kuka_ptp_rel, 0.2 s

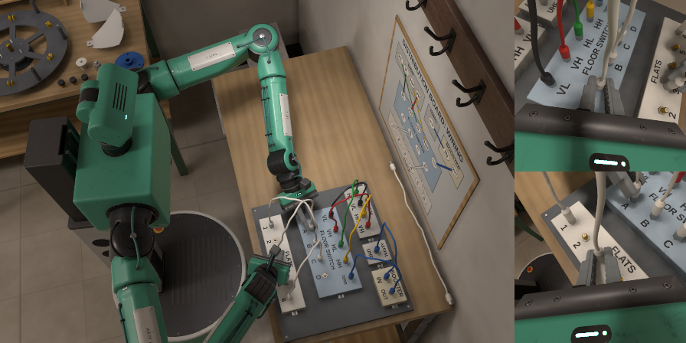R joints 70 81 -89 133 95 -32 -28, 437 -216 46, 27 70 -66, 93 -37 0, 13. L joints 95 18 -112 109 49 -28 51, 543 -134 51, 30 -69 -66, -92 -40 0, 13. Torso joints 605. Base. Camera 463 -792 1542, -4 50 -87, 99 -7 -9

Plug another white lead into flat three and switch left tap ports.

R: GRIP(0.0)
L: GRIP(0.3)
